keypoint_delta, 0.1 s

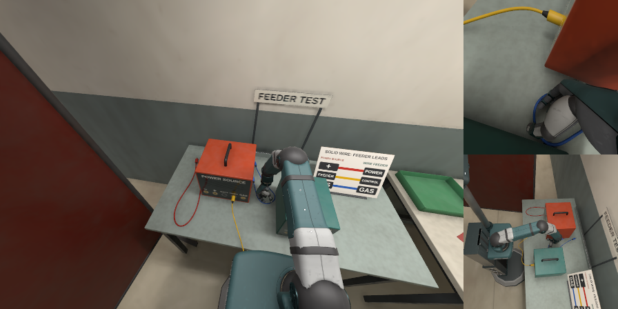R 226 918 457, 51 74 -44, -69 66 31, 21, tips 16 21 124, 15 72 125, 6 43 74. Base. Camera 1749, 0 73 68, 100 0 0

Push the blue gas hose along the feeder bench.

R493501469499502502505496498t500500500i500499500m500500500 B500500500
